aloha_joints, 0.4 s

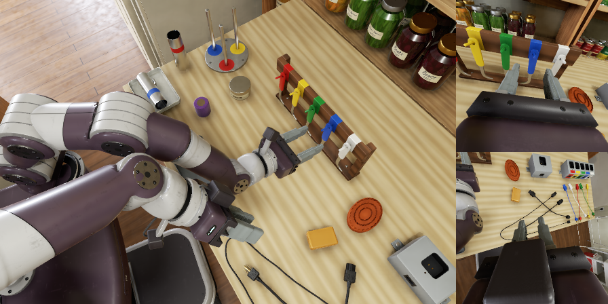R joints -29 -1 3 125 125 -45 -128, 426 -135 298, 55 -35 -76, 10 -87 48, 26. L joints -26 40 34 77 43 -54 160, 659 35 143, 96 14 -24, 15 -99 0, 50. Torso joints 715. Camera 398 -247 831, 8 44 -89, 92 -38 -10
[-0.451, 0.701, 0.602, 1.338, 0.746, -0.935, 2.798, 0.53, -0.505, -0.009, 0.047, 2.186, 2.186, -0.783, -2.227, 0.28, 0.715]

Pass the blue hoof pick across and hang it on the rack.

[-0.530, 0.511, 0.671, 1.524, 0.809, -1.007, 2.820, 0.53, -0.504, -0.007, 0.047, 2.184, 2.185, -0.782, -2.228, 0.28, 0.715]
